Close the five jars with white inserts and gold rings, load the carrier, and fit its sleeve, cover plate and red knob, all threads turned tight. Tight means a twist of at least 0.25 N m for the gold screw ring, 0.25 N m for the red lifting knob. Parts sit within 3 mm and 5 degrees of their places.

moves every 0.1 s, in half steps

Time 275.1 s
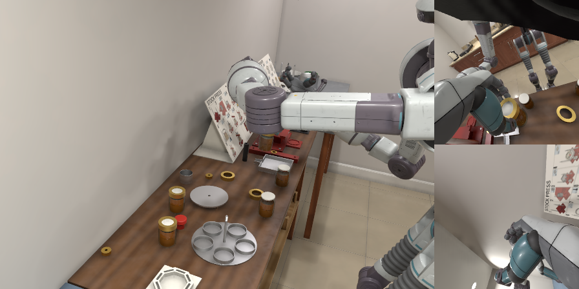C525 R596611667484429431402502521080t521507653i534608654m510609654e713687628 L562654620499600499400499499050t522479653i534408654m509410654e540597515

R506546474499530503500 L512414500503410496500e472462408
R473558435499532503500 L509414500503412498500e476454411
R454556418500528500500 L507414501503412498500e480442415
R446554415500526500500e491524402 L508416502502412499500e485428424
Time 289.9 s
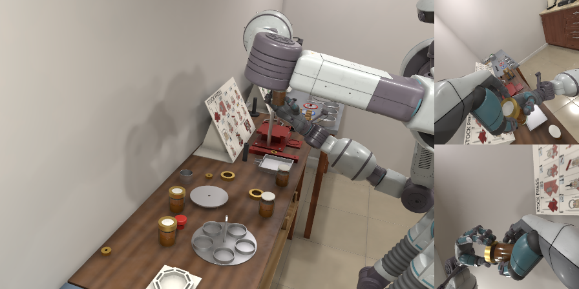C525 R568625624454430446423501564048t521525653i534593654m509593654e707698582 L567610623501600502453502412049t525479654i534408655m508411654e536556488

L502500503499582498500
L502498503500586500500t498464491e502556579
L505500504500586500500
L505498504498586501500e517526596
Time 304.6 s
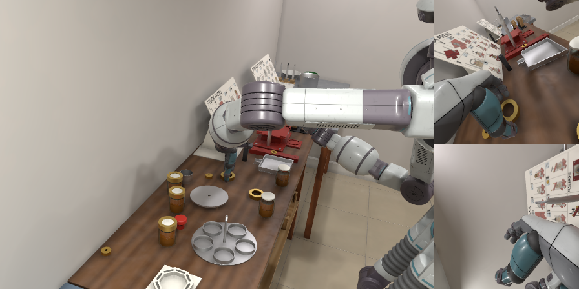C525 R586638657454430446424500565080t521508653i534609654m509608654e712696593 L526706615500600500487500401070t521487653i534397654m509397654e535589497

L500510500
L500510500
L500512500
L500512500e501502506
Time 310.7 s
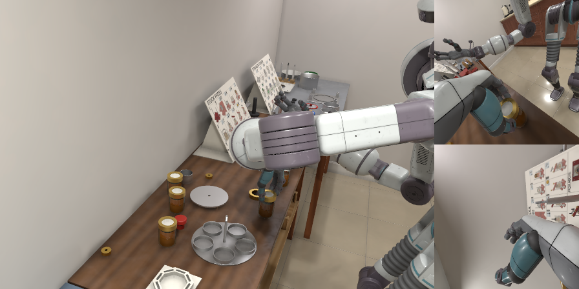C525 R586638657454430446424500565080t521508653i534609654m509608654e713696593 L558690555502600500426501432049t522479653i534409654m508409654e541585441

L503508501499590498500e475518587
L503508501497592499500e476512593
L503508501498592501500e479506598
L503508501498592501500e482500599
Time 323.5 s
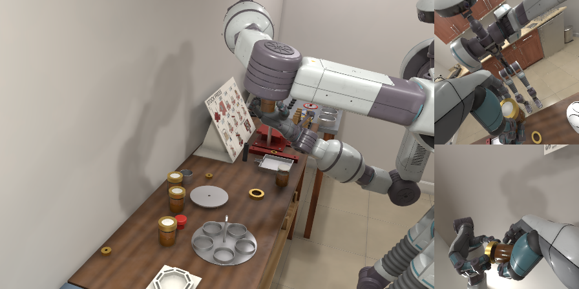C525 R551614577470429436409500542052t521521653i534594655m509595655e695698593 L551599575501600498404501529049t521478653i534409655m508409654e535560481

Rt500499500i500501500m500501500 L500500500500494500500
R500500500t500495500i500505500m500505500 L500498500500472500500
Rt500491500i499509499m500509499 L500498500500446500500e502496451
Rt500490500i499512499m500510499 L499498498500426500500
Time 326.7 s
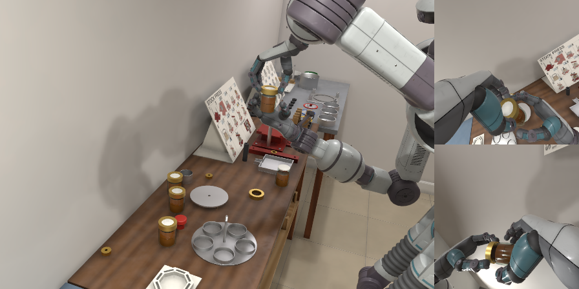C525 R551614577470429436409500542074t522511653i533606654m509605654e695698594 L550600575499600501595501469049t522478653i535409655m509409655e553520455

hold
hold
Rt500502500i500499500
R502502499t500505500i500495500m500496500
R502504499t500509500i500492500m500493500
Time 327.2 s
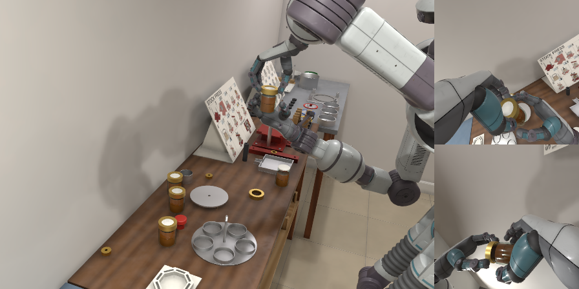C525 R551614577470429436409500542069t522513653i533603654m509603654e695698593 L550600575500600501595501469049t523478653i535409655m509409655e553520455

R500506500t500511500i500489500m500490500
Rt500511500i500489500m500489500
Rt500510500i500489500m500489500 L500498500500504500500
Rt500499500i500500501m500499500 L500498500500524500500e501512477
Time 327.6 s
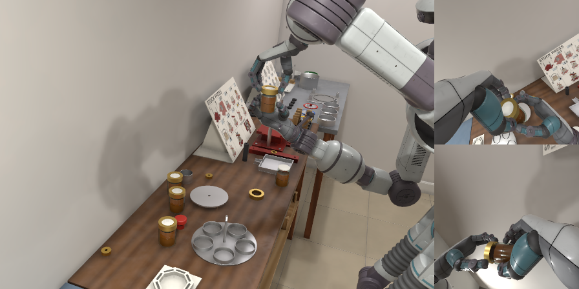C525 R551615577470429436409501542050t522522653i534592655m509594655e695699593 L550600575500600500594500467049t523478653i535409655m509409655e553520455

Rt501512498i499496499m500495498 L498500501500548500500
Rt502526494i499490497m499490496 L497500499500568500500e497544433
Rt503533491i499485496m499485495 L497502499502576499500
Rt503531492 L498498501502578499500e496554436
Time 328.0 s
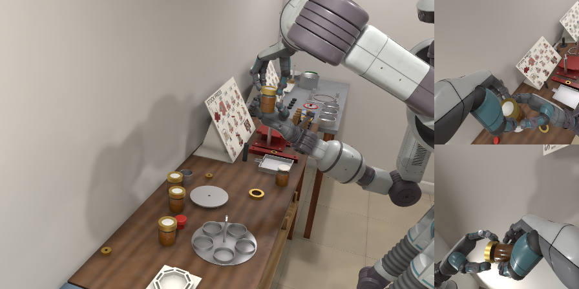C525 R551615577470429436409500542048t521525652i534592654m509594654e695698592 L550600575500600500569500427049t524478653i534408655m509409655e552527444

Rt504533492i498482497m499482496 L500498500502580499500
L501498502502578499500t501464491m499516495e494550460
Rt504533491 L499500503502574499500
Rt504534491m500483495 L499498503502572499500
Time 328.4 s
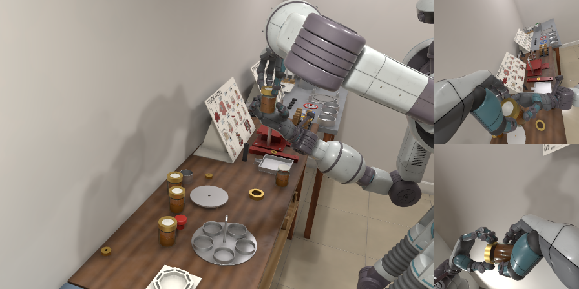C525 R551615577470429436409500542048t521524653i533592654m508593654e695698592 L550600576500600499521499402049t524478653i534408655m508410655e551538436

L499496503502572499500
R502500499 L498500501502570499500e477554513
L499500503501566497500
L501498502501554497500
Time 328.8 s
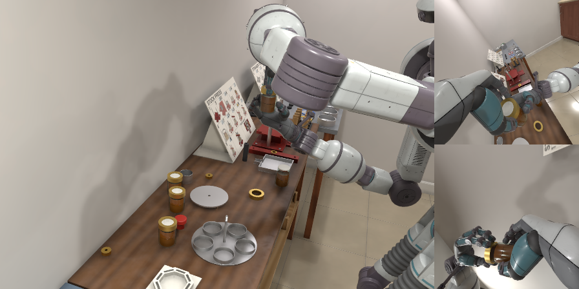C525 R551615577470429436409501542048t521524653i534592654m509593654e695698592 L550600576500600500479500402049t525478654i534408655m508410655e546549438

L501500502501540497500t499464490
L501498502502532499500
L501498502500530500500e489512525
L501500502500532500500
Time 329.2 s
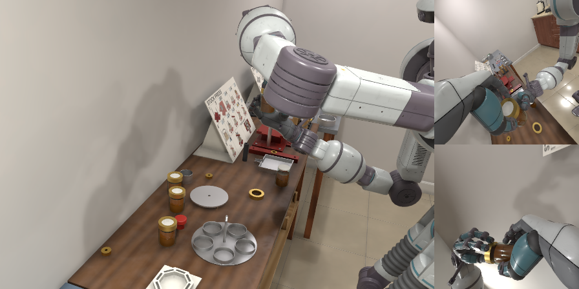C525 R551615577469429436409501543048t521524653i534592654m509593654e696698592 L550600576500600500453500412049t525478653i534408655m507410655e543554442

L501498502500532500500
L501498502500528500500t498465491
L501500502500520500500
L501500502499514498500
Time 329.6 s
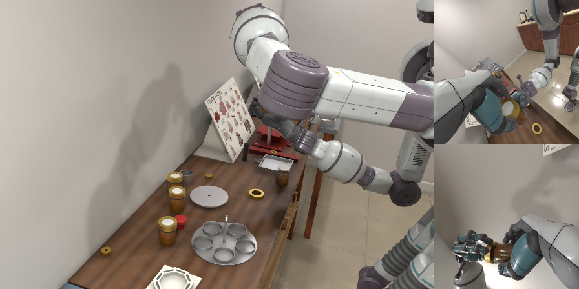C525 R551615577469429436409501543048t521524653i534592654m509593654e696698592 L550600576500600500439501420049t525478653i534408655m507410655e541557446

L500498500500512500500
L500498500500512500500t497465491
L501498502500512500500e497498511
L501500502500512500500
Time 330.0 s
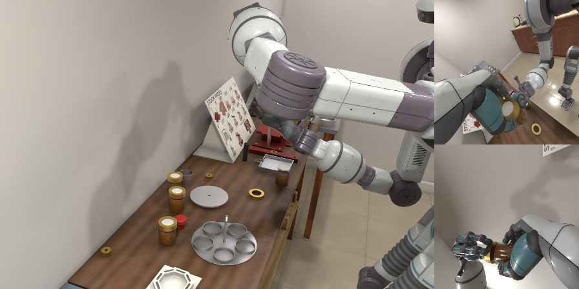C525 R551615577469429436409501543048t521524653i534592654m509593654e696698592 L550600576501600500434501425049t523478653i534408655m507410655e540558448

L501498502500512500500
L501498502500512500500
Rt505534491 L501498502500512500500
L500500500500512500500
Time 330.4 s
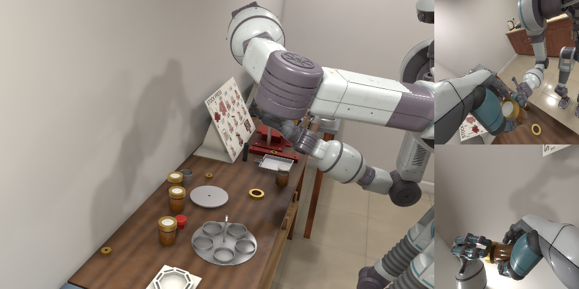C525 R551615577469429436409501543048t521524653i534592654m509593654e696698592 L551600576500600500429500430049t523478653i534408655m507409655e540559450

L500500500500512500500
L500498500500516500500
L501498502500524500500
L501500502500532500500t497465490m501516494e492504534
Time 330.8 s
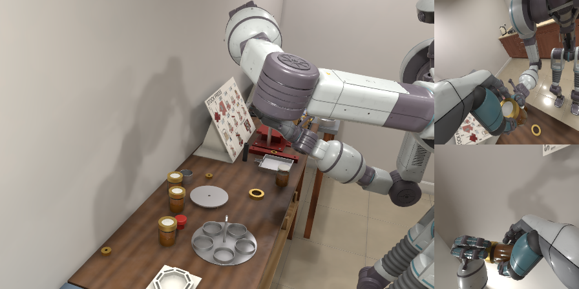C525 R551615577469429436409501543048t522524653i534592654m509593654e696698592 L551600576501600500420501441049t523478653i534408655m507409655e539560453

L501500502500534500500
L501500502500532500500
L501500502498532501500
L501498502498534501500
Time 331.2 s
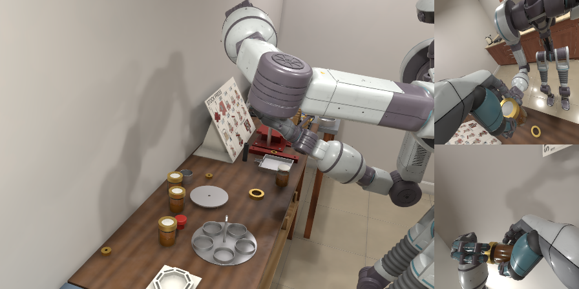C525 R551615577469429436410501543048t520524653i534591654m509593654e696698592 L551600576500600500409500459049t524478653i534408655m508409655e537562459

R500500500500500500500 L500498500500490500500e502500487
Le506494474
L502496495502490499500
hold
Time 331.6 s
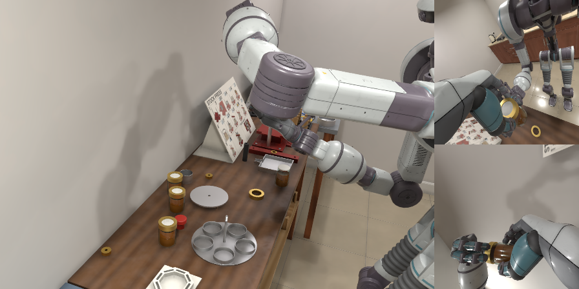C525 R551615577469429437410501544048t521523653i534591654m509593654e696698591 L551600575501600501412501453049t521478653i534408655m508408655e537561458

hold
Rt507535490 L500500504500512500500
L501498502500520500500
L502498499500516500500
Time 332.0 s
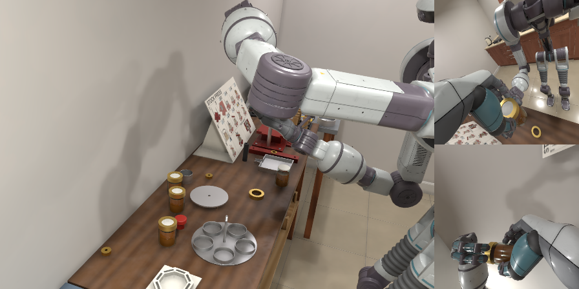C525 R551615578468429437410501544048t520523653i534591654m510593654e696698591 L551600576501600500409501459049t522478653i534408655m508409654e537562460

hold
hold
hold
Rt506527494i498488498m499487497 L501498502500496500500
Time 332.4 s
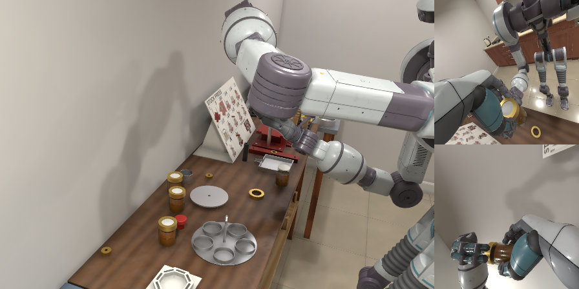C525 R551615577468429437410501544048t520523653i534591654m510593654e696698590 L551600576501600500409501459049t523478653i534408655m508409654e537562460

Rt502509499i499496499m500496499 L501498502500490500500
Rt500499500i500501500m500501500 L500498500500492500500
R502500499
Ri500501500
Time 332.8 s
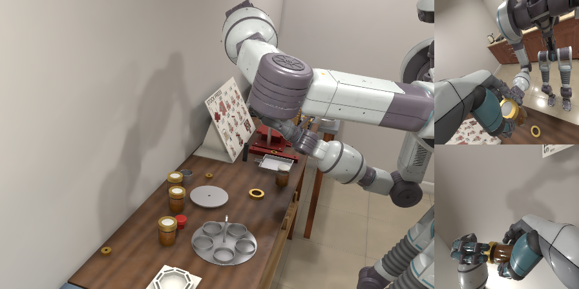C525 R551615578469429437410501544051t521521653i534592654m510595654e696698591 L551600576501600500411501454049t519478653i534409655m508408655e537562458

R502504503t500499500i500501500m500501500
R507516512t500497500i500503500m500502500 Lt503466491i498517496m500518494
R514530524t500493500i500507500m500507500
R520542539t500492500i499510500m499511500 Lt506466491m500519494
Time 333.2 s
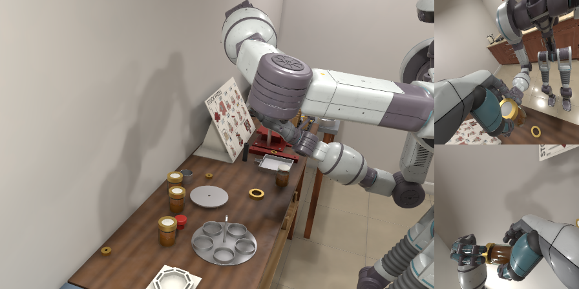C525 R553619581469429436410501543061t520517653i534597654m510600654e698698590 L551600576501600500411501455049t516477653i535409655m509408655e537562459

R523546546t501491500i499511500m499512500 L501502497
R521546541t501491500i500509500m500509500 L498524492e500506488
R519536538502500499500t501494500i500505500m500504500 L494552485t507466491e501518481
R523518546517498493500m500500501e533492555 L489584476e501538472
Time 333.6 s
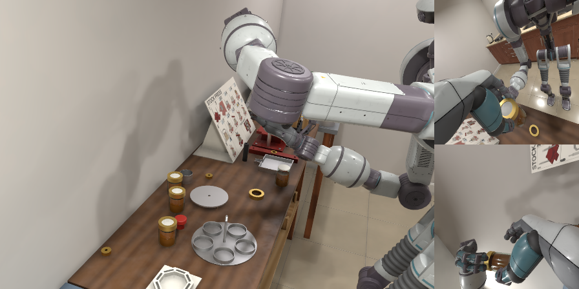C525 R557628589469430436410501543080t521508653i534608655m509610654e704698588 L550606574501600500411501455049t518478653i535409655m509408655e537564457

R534500566532498484500m500498500e547480614 L485600469e502550467
R545494585547498478500e561466651 L486606471e502552467
R552492597554500474500e562452653 L488598475e504548470
R558486605562498472500e551446638 L489596476t506465491i497517496e506544474
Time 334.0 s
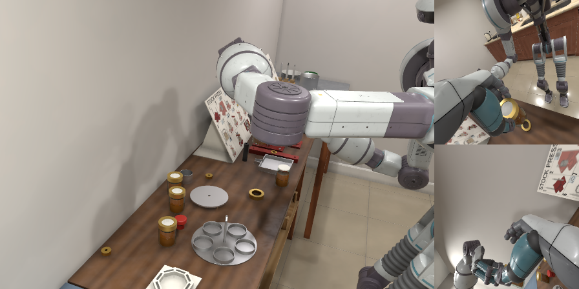C525 R566628607461463416409501542080t521507653i534608655m509608654e714691615 L547629568501600501411501455049t519478653i535409655m509408655e538574450

R562486612567498468500e534448616 L487608468e506550474
R563486618573498466500e509458595 L485616465e508552473
R563486618575498466500e483466580 L482616464e509552475
R562486616573498466500e472464582 L483614466499498503500e511550478
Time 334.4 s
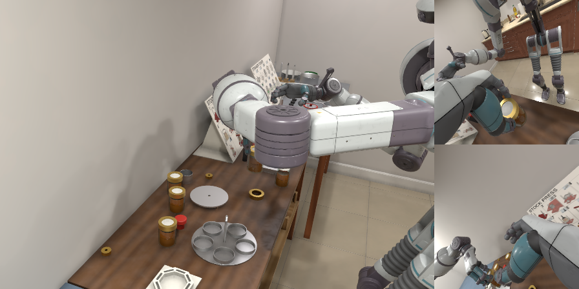C525 R578628628459512410409501542080t521507653i534608654m509608654e718682636 L545650562501600500411501455049t521478653i535409655m509408655e539585445

R561488615571498467500e494434609 L485614469e510548481
R562488612572496469500e525400632 L488612470e510548485
R562488612574496468500e542378634 L488610470t506465491i497518496e511546487
R561490610575496466500e544372617 L490598474e509542491
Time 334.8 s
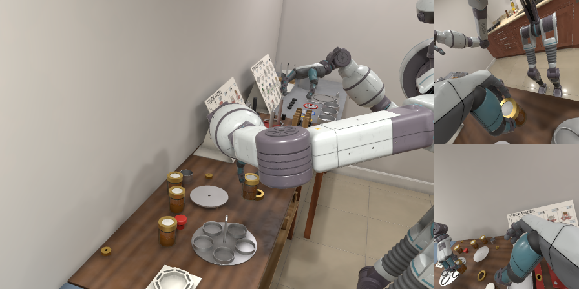C525 R593628657470568433409500542080t521507653i534608654m509608654e721664660 L541677555500600500411500454049t522478653i535409655m509409654e542596442

R559492607575496466500 L492570482e507530496
R558494605576496467500 L494542490e504518500
R559498602576496467500 L497524495e501510502
R554500594568498469500 L501512497
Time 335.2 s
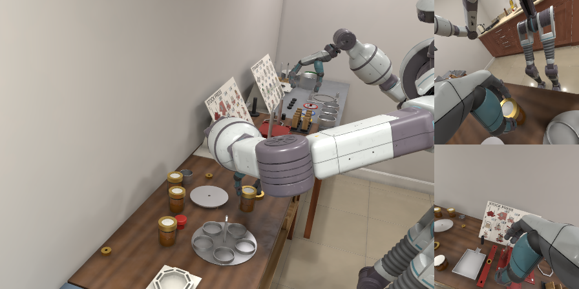C525 R604628678488595472408500540080t521507653i534608654m509608654e729641676 L540685553500600500411500454049t523478653i535409655m509409654e543601441

R543502574554498474500 L502504499
R527502549537498484500
R512504521518498492500
R503504505505498497500
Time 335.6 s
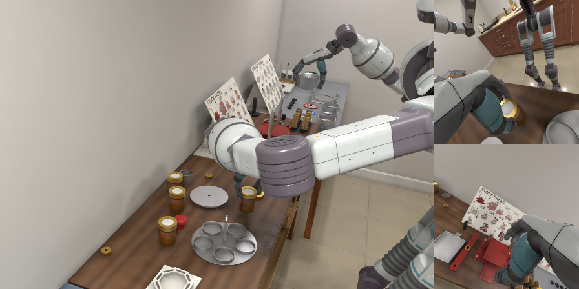C525 R611628690499600500408500540080t521507653i534608654m509608654e733632680 L540686552500600500411500454049t523478653i535409655m509409654e543601441

hold
hold
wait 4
R499502498 L499498498
hold
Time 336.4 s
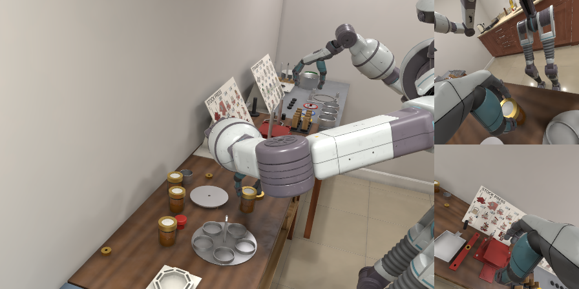C525 R611628690500600500408500539080t521507653i534608654m509608654e733632680 L540686552500600500411500454049t523478653i535409655m509409654e543601441

hold
hold
L500510500
L500522500501500497500
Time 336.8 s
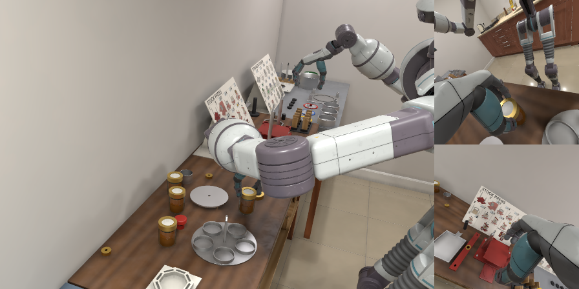C525 R611629690500600500408500539080t521507653i534608654m509608654e733632680 L540687552500600500411500454049t523478653i535409655m509409654e543601441

L500526500
L498520501
L500510500
hold
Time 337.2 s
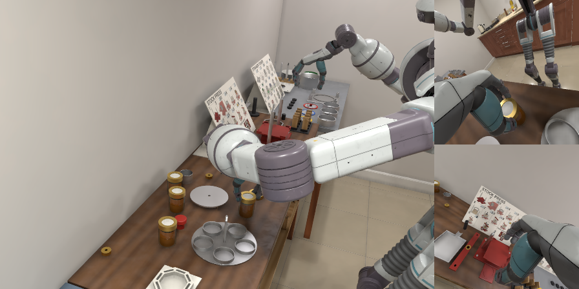C525 R610629690500600500408500539080t521507653i534608654m509608654e733632680 L540691552501600500411501454049t523478653i535409655m509409654e543604442

hold
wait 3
L500500500
L500504500
L500508500
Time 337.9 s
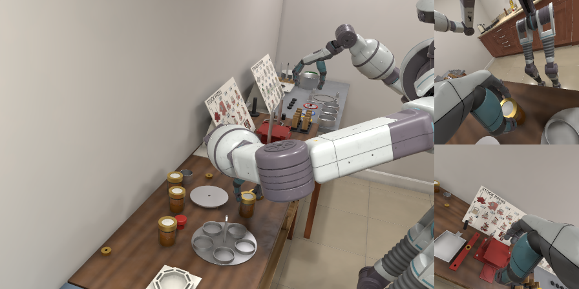C525 R611629690500600500408500539080t521507653i534608654m509608654e733632680 L540691552501600501411501454049t523478653i535409655m509409654e543604442

L500498500
hold
hold
Lt502464491m499516495
hold
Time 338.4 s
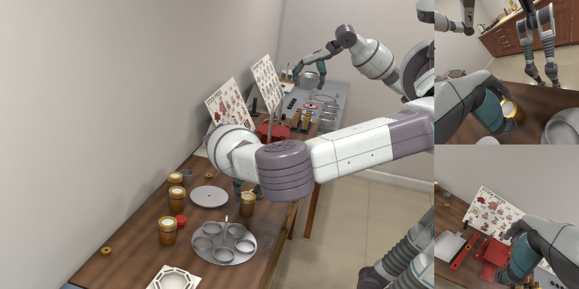C525 R611629690500600500408500539080t521507653i534608654m509608654e733632680 L540691552501600500411501454049t523478653i535409655m508409654e543604442

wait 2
L500500500t502480496i498510498m500509497
Lt500498500i500501500m500501500
Lt500501500i500499500m500499500
hold
Lt501500500i500499500m500499500
hold
Lt500504500i500496500m500496500
Lt499507500i499492500m501491500
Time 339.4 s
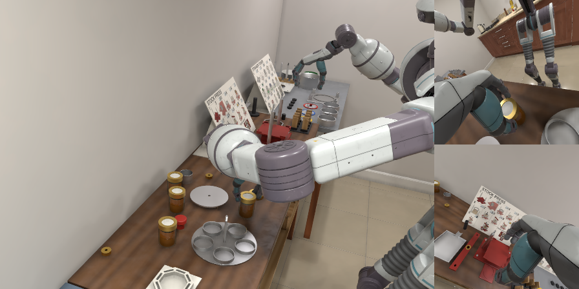C525 R611629690500600500408500539080t521507653i534608654m509608654e733632680 L540691552501600500411501454055t523481653i535405655m508406655e543604442

Lt499509500i499490500m501489500
Lt499505500i499494500m501493500
Lt499501500
hold
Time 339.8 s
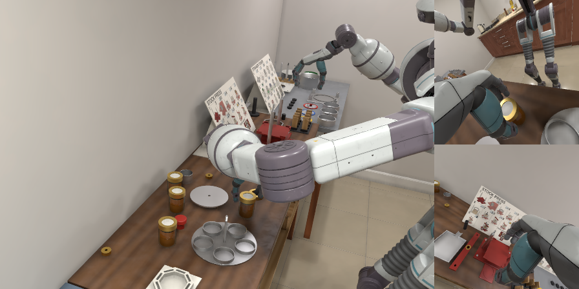C525 R611629690500600500408500539080t521507653i534608654m509608654e733632680 L540691552501600500411501454072t522489653i534397655m509396655e543604442

L500486500
L502458503500498500500
L511442528500484500500
L528450571498462501500e491476512
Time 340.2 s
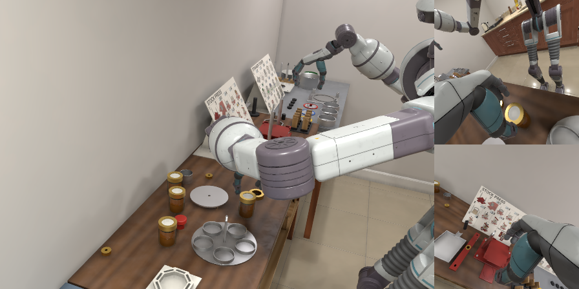C525 R610628690500600500408500539080t521507653i534608654m509608654e733632680 L541684554501600501413501450071t521488653i534397655m509396655e543602441

L544474604498442501500e487482530
L548498620501434502500e485492543
L545534610501440502500e486506549
L534574586503452501500e491528550
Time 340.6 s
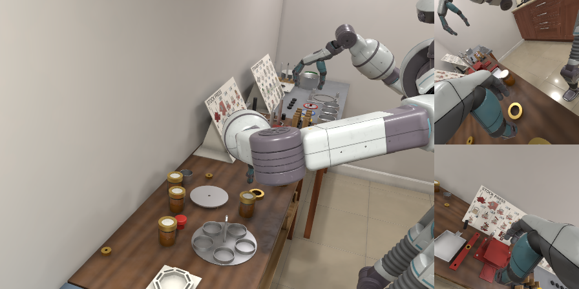C525 R611629690500600500408500539080t521507653i534608654m509608654e733632680 L551686579500600498445499417071t521488653i534397655m509396655e540600450

L521590555503468501500e499538539
L511580524503484501500e504538523
L504554507e505528509
L500534500
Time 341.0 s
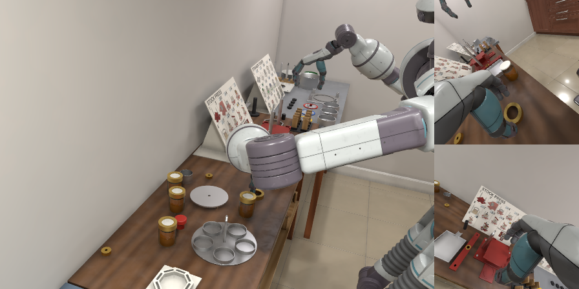C525 R610629690500600500408500539080t521507653i534608654m509608654e733632680 L553699584500600499454499411071t521488653i534397655m509396655e539606457

L500516500
hold
L500502500
hold
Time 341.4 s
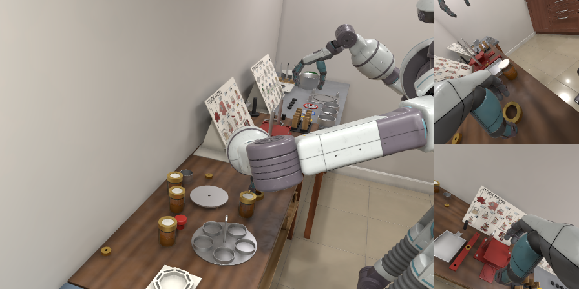C525 R611629690500600500408500539080t521507653i534608654m509608654e733632680 L553701584500600500454500411071t521488653i534397655m509396655e540608457

hold
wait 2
L502504499
L501508497
L501510497
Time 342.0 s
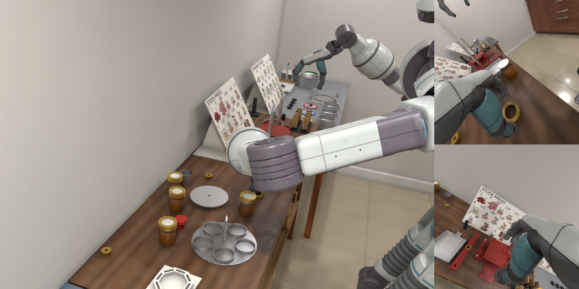C525 R611629690500600500408500539080t521507653i534608654m509608654e733632680 L553702584500600500454500411071t521488653i534397655m509396655e540608457

L502510499
L502512499
L500512500
L500512500
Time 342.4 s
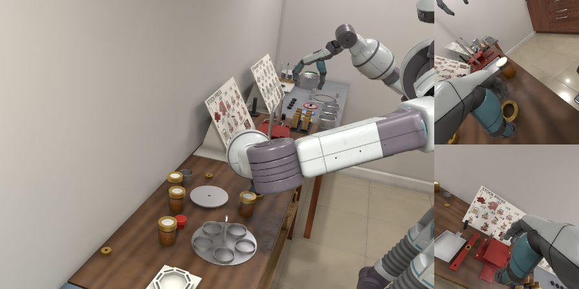C525 R611629690500600500408500539080t521507653i534608654m509608654e733632680 L553704583500600500454500411071t521488653i534397655m509396655e540610457

L500510500
L500512500
L500510500
L500512500
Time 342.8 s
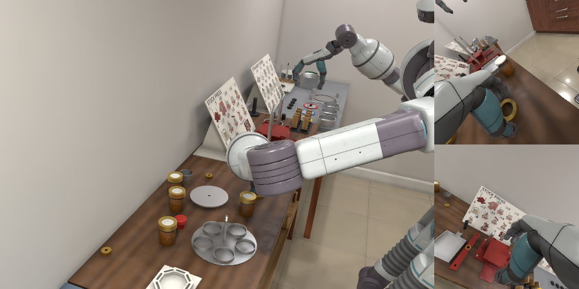C525 R611629690500600500408500539080t521507653i534608654m509608654e733632680 L553707583500600500454500411071t521488653i534397655m509396655e541611457

L500510500
L500510500
L500500500
hold
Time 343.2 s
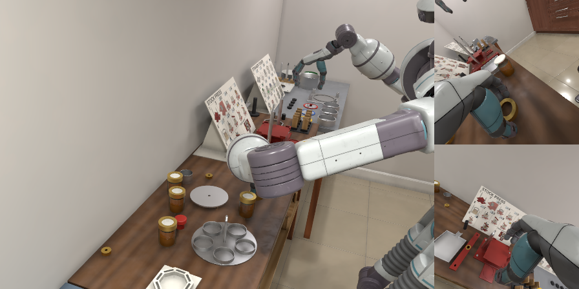C525 R611629690500600500408500539080t521507653i534608654m509608654e733632680 L553708584500600500454500411071t521488653i534397655m509397654e541612457

hold
hold
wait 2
Lt500497500i500502500m500502500
Lt500494500i500505500m500506500
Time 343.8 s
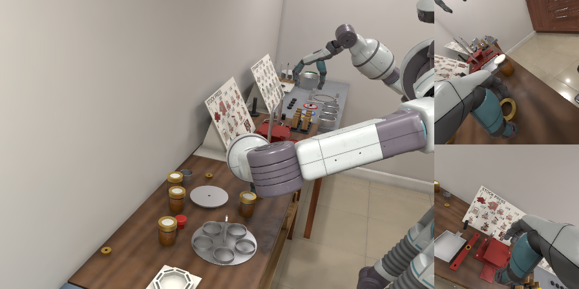C525 R611629690500600500408500539080t521507653i534608654m509608654e733632680 L553707584500600500454500411069t521487653i534398655m509397655e541612457

Lt500491500i500509500m500509500
Lt500489500i500511500m500511500
Lt500489500i500511500m500511500
Lt500502500i500505500m500501500
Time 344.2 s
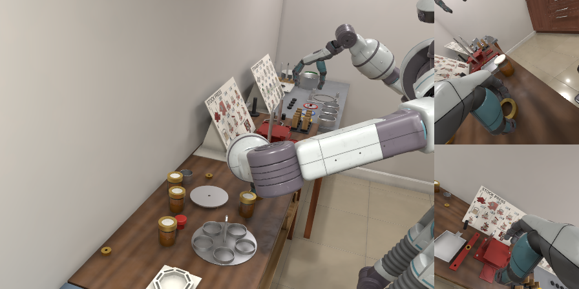C525 R611629690500600500408500539080t521507653i534608654m509608654e733632680 L553707584500600500454500411052t521479654i534408655m509407655e541612457

Lt500496499i499502499m500502499
Lt501485497i499506498m500506497
Lt502474495i499510498m500511497
Lt502474495i499511498m500511497
